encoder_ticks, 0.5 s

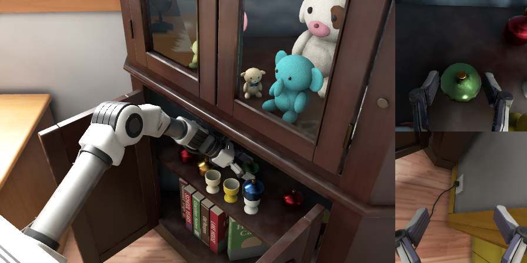R joints 147 49 135 -9 18 79, 488 -297 17, 58 39 -71, 80 -42 43, 96. L joints 119 30 69 60 -37 68, 755 405 35, 64 -45 -62, -57 -82 0, 69. Torso joints 122. Camera 154 -244 867, 42 67 -62, 84 -55 -2
3716,2609,3589,1949,2247,2946,96,3400,2384,2833,2734,1628,2827,69,122

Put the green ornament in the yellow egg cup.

3716,2609,3589,1949,2247,2946,96,3399,2383,2829,2729,1626,2834,55,122
